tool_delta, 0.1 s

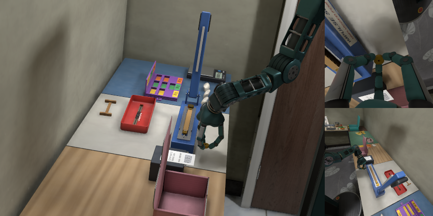R 258 872 1604, -1 100 0, 40 1 -92, 21, tips 0 -19 152, 17 10 152, -16 9 152. Base. Camera 938, 5 42 91, 99 -11 0

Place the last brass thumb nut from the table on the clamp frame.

R473486458500501487485t500507498i492495496m508495496 B500500500
